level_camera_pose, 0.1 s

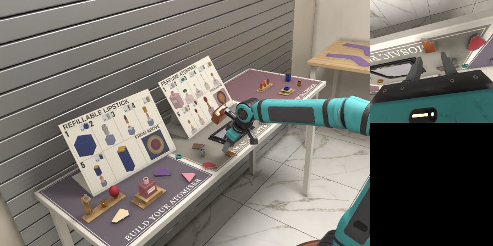R 108 781 1207, -36 88 31, -65 0 -76, 47. Camera 1701, -5 47 88, 100 10 0
R527695552464588531435500424047

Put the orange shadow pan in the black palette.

R528697551466589531433500426045
